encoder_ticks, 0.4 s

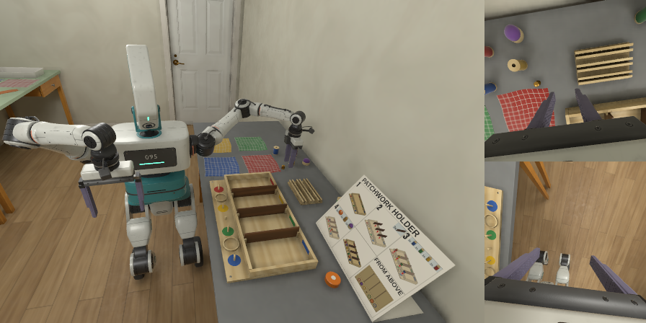R joints 135 22 -105 83 -50 98 -121, 430 -95 225, 0 0 -100, 0 -100 0, 128. L joints 60 134 -66 86 111 -93 43, 85 693 96, 0 -1 -100, 100 -7 0, 51. Torso joints 213. Base. Camera 1092 82 803, -80 27 -53, 28 96 7
3580,2298,850,2997,1482,3163,667,128,2727,3574,1295,3029,3310,995,2538,51,213,0,0,2048

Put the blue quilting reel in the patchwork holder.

3580,2298,850,2997,1482,3163,667,128,2774,3630,1226,2961,3289,985,2399,55,213,0,0,2048
